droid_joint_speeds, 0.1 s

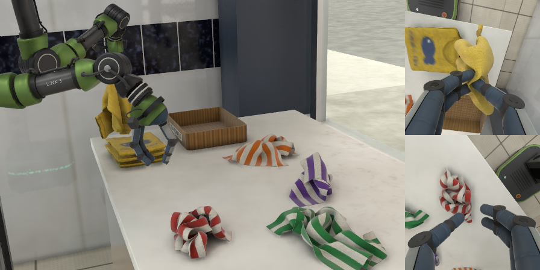R joints 21 -26 127 -10 -58 -162, 356 -337 223, 9 0 -100, -81 59 -7, 25, tips 0 -21 146, 12 20 147, -12 21 147. L joints 30 0 116 -35 -95 -125, 386 472 278, 0 0 -100, -8 100 0, 0, tips 0 6 145, 12 -6 147, -12 -7 147. Torso joints 841. Base. Camera 137 -1485 644, 27 91 -30, 95 -30 -5

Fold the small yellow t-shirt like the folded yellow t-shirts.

[0.00, 0.00, 0.00, 0.00, 0.00, 0.00, 0.81, 0.000, 0.000, 0.000, 0.000, 0.000, 0.000, 0.000, 0.000, 0.000, 0.02, 0.01, -0.04, 0.01, 0.03, 0.00, 1.00, 0.000, 0.000, 0.000, 0.000, 0.000, 0.000, 0.000, 0.000, 0.000, 0.000, 0.000, 0.000, 0.00]
